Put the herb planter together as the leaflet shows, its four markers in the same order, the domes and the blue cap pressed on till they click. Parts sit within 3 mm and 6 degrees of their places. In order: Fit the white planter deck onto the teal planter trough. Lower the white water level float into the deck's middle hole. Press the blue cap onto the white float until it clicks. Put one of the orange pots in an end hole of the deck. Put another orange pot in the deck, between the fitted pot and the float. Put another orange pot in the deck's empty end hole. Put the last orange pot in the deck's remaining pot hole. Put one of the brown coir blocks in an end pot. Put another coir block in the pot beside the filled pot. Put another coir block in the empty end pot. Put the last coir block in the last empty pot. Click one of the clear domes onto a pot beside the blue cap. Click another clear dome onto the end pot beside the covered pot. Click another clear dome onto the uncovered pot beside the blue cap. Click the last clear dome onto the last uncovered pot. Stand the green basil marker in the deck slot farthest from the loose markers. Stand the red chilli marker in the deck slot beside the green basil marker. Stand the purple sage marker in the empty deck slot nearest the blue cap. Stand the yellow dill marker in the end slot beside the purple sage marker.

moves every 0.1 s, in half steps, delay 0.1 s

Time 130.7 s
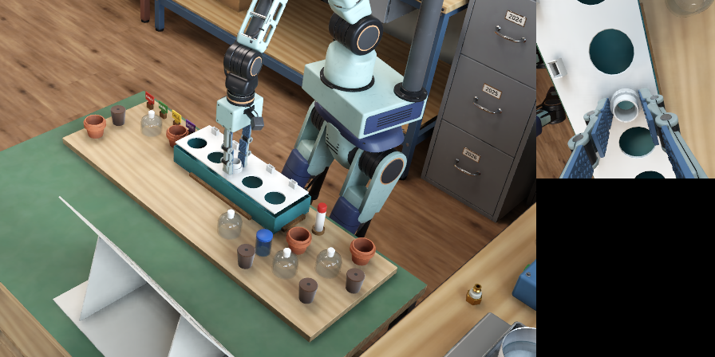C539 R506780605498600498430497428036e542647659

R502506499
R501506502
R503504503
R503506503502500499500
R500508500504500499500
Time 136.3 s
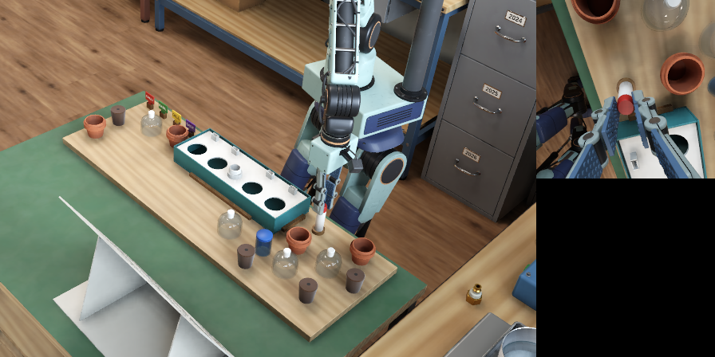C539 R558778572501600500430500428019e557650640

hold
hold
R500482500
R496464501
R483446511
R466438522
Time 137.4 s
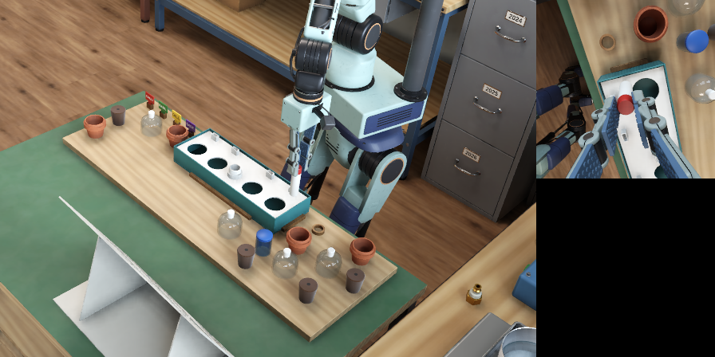C539 R537758586501600499430500428019e557641659

R412484559
R411488557
R413494557
R423500550
R434506544
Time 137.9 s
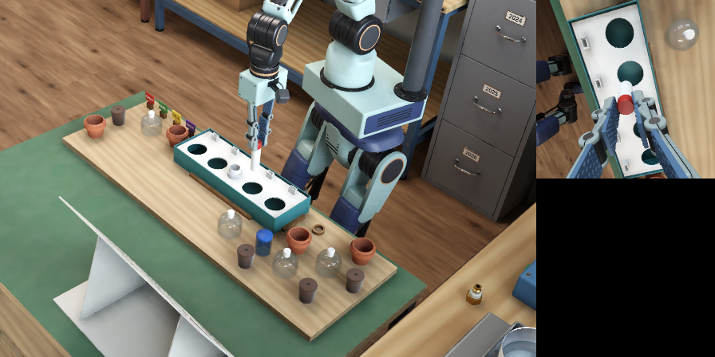C539 R513756601501600499430500428019e554640666

R456514531
R474518517
R490512506
hold
hold
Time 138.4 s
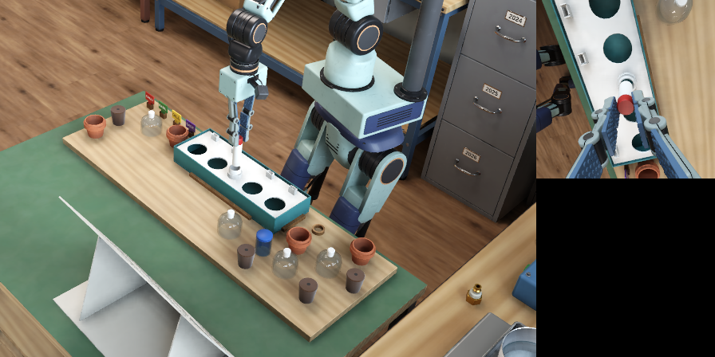C539 R507759605500600499430500428019e551641666

hold
R497504499502500499500
R496508500
R497514499
R502520499
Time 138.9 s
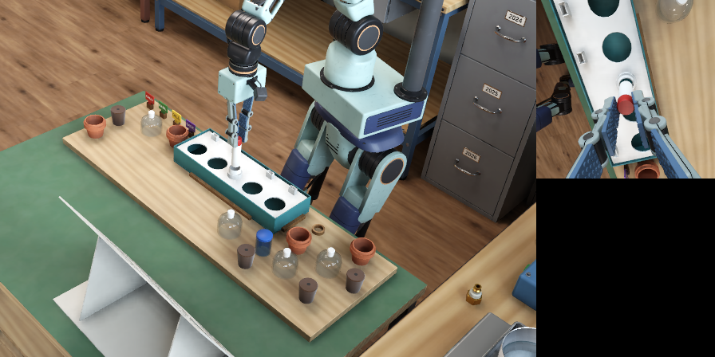C539 R506760605501600500430500428019e550642665

R503532501
R500544500
R499554498
R502554499
R502542499
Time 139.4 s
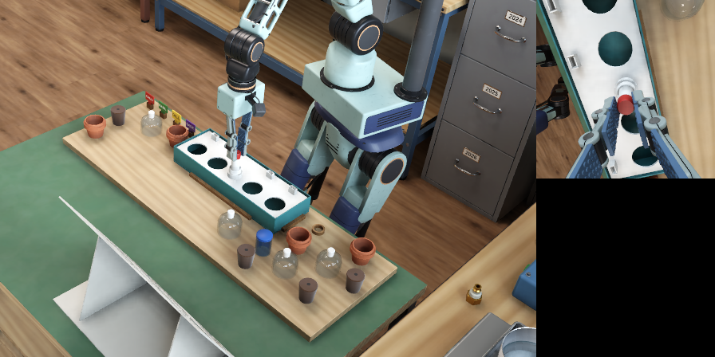C539 R506772605501600500430501428019e545645660

R500528500
R498516501
R501508502
R501504502
hold
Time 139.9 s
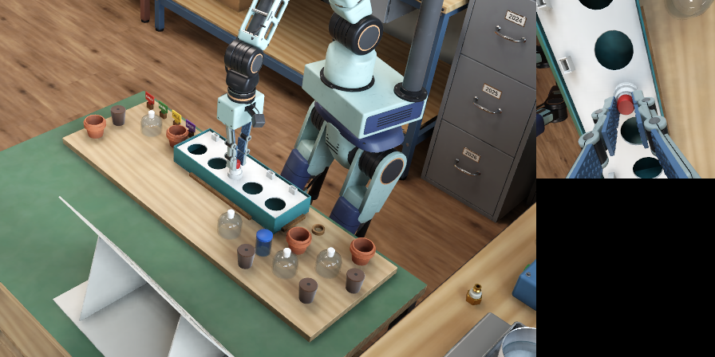C539 R507777605501600500430500428019e543646659

hold
R500500500500500500510
R500500500500500500508
hold
hold
hold
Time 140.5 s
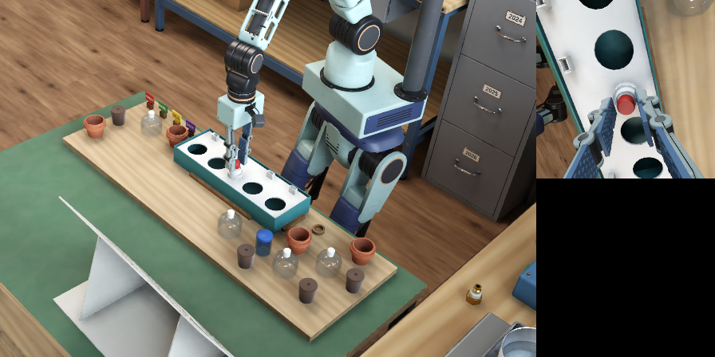C539 R506777605501600500430500428028e543646659

hold
R500482500
R500466496500500500503
R507464475500506500500
R517472452500514500514
R527484422500530500500
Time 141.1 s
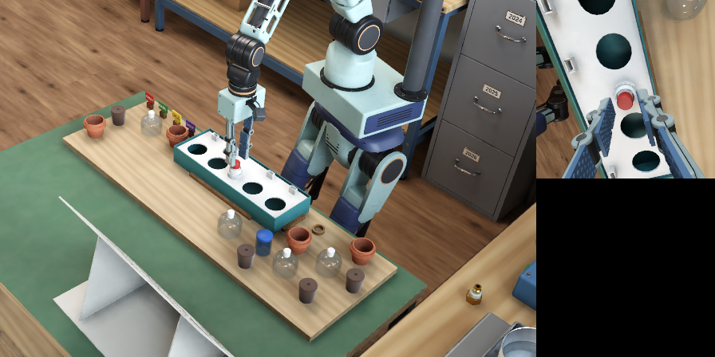C539 R508771602500600500428500431032e546645659

R535492400500548500521
R539500387500558500500
R540506385500562500511
R538512386500564500500
R536518393498560501500e520542421
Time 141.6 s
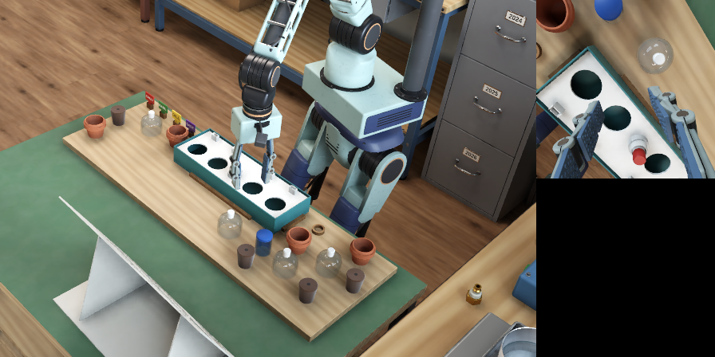C539 R518770574501600501404501472060e547654640

R534522402498550501500e521542429
R529524422498536501500
R517524450498520501500
R508522471496508501500
R504514488
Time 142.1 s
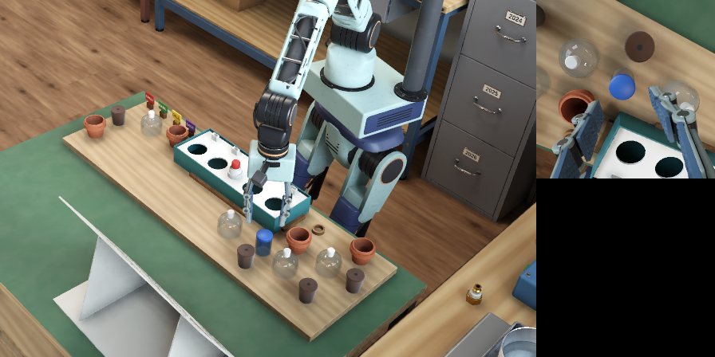C539 R525776553501600501400501507060e550664626

hold
hold
hold
R498518501500500500496
R499536498500500500493
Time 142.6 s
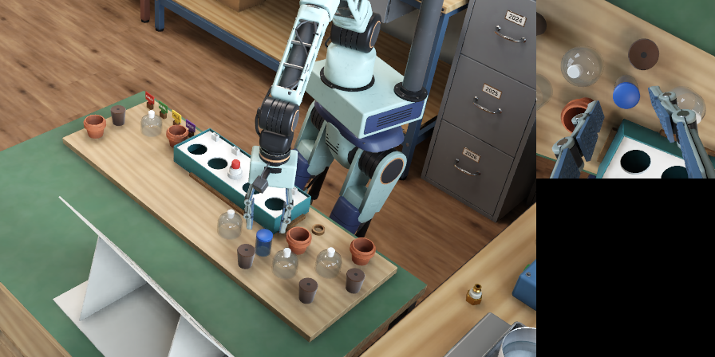C539 R525777552501600499400501507060e550664625

R499542498
R500536500500500500496
R500528500
R500518500
R500508500
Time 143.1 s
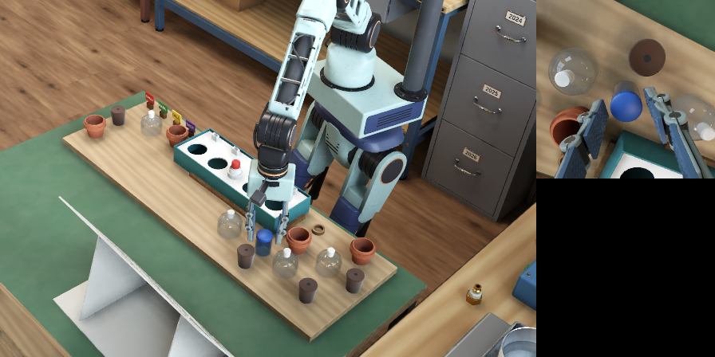C539 R525787552501600500400501508049e548668622

hold
hold
R500500500500500500472
hold
hold
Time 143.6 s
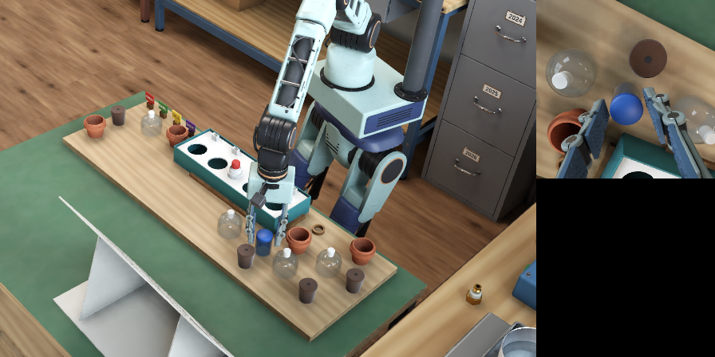C539 R525788552501600500400501508037e548668622

hold
hold
hold
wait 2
R499484503500498500500
R497466508500496500500
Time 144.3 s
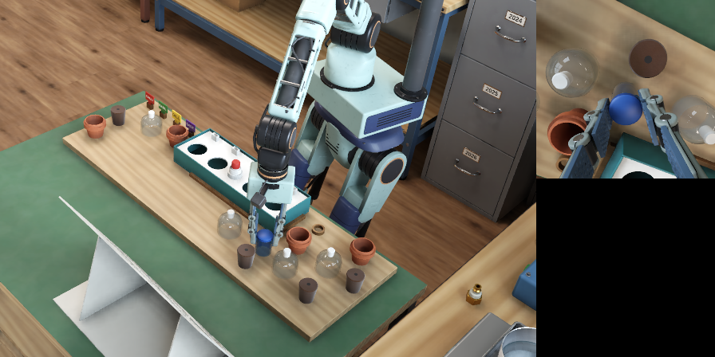C539 R525788552501600500400501508035e548668622

R491450525500490500500
R485444543500480500500
R481446555500472500500
R480454562502466499500
R478464563502464499500
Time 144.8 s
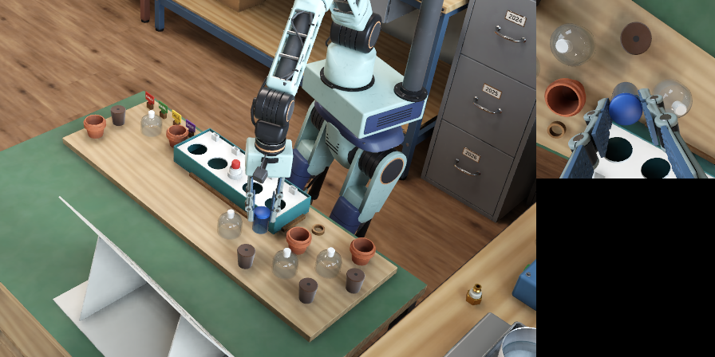C539 R522774562500600499401500490035e548656635

R477468565502464499500
R478470567502464499500
R476474570502464499500
R476478570502466499500
R475480571502466499500
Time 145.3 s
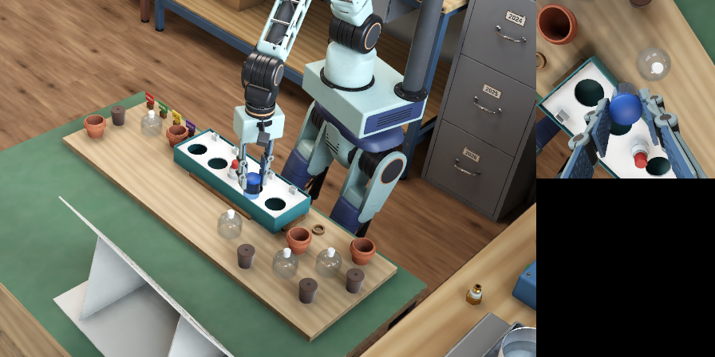C539 R515766581500600499410500456035e548648650

R476482570502464499500
R475486571502466499500
R475492571500470500500
R478498567501476502500
R483506550503486501500
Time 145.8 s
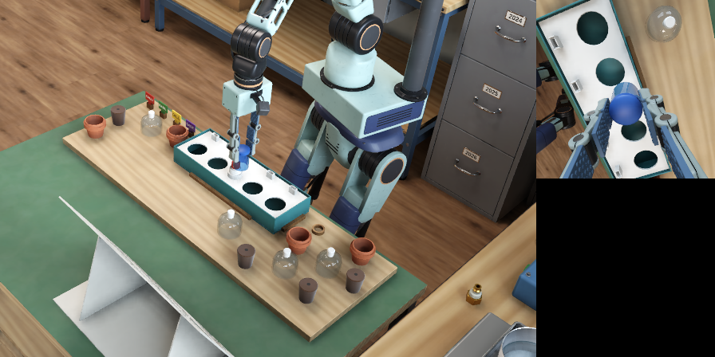C539 R508762600500600499427499431035e550642663

R490512528
R494510511
hold
hold
hold
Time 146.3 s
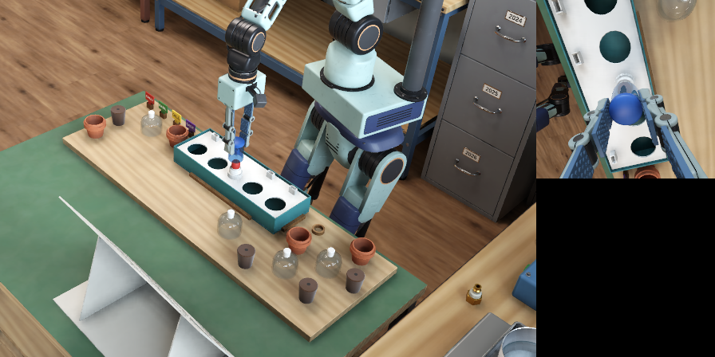C539 R506764605500600500430500428035e549642663

R500514500
R502528499
R502530499
R500524500
R500518500
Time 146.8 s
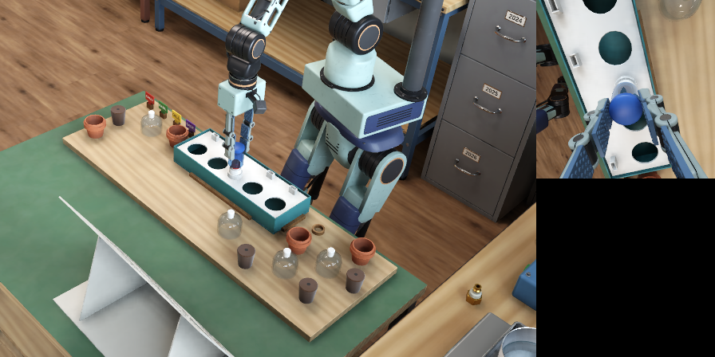C539 R506769605500600500430500428035e547644661

R500514500
R500514500
R502516499
R502514499
R500514500
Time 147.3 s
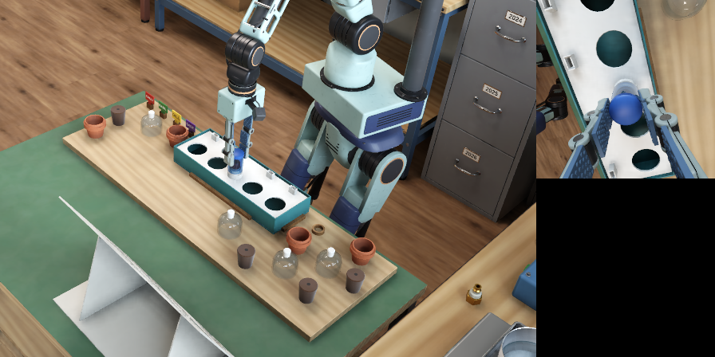C539 R506773605500600500430500428035e545645660

R500514500
R500518500
hold
R500516500
R500508500
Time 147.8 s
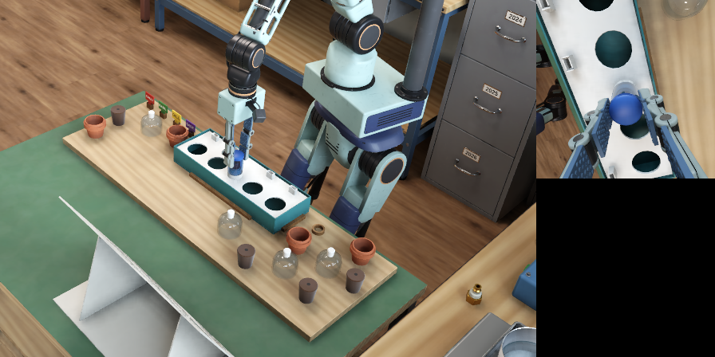C539 R506773605500600500430500429035e544645659

R500502500
R500500500
hold
hold
R500500500500500500510
R500500500500500500508
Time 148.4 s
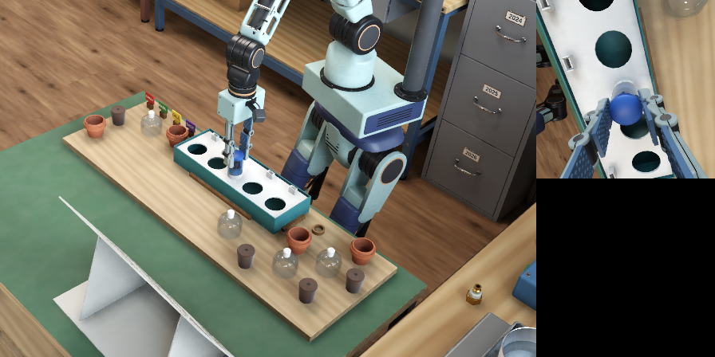C539 R506773605500600500430499429036e545645660

hold
hold
hold
hold
R502486499
R502470499
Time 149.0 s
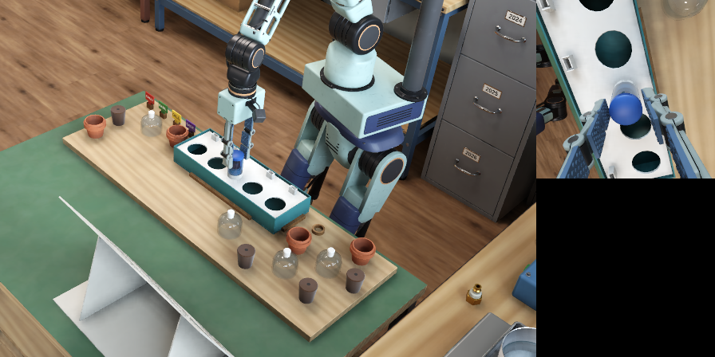C539 R506772605500600500430500428044e545645660

R504460494
R509460485502500499506
R525474466502504499500
R542490444500508500517
R555502428500512500500
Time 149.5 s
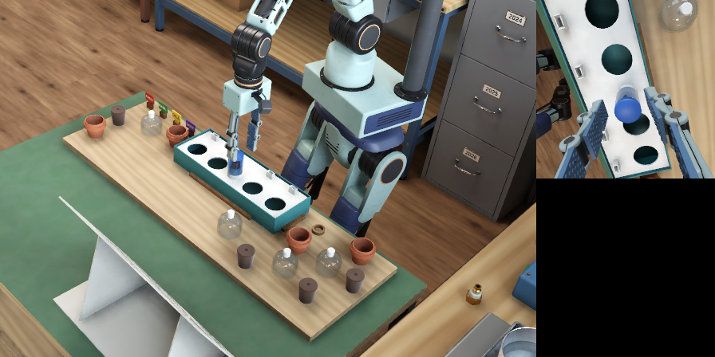C539 R512764598500600500428500431055e549643660

R557510423500516500518
R561516421497518499500
R561518421497518499513
R561520421498518501500
R559522422498518501500
